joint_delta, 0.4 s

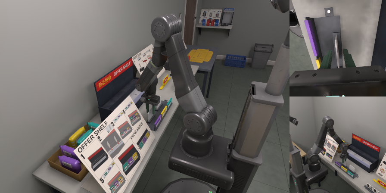R joints 17 35 112 0 34 -106, 388 -169 68, 0 0 -100, 100 -1 0, 30. Torso joints 508. Base. Camera 4 684 784, 37 -75 -54, -91 -42 -4

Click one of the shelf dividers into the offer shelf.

R501501500500500499470 B500500500
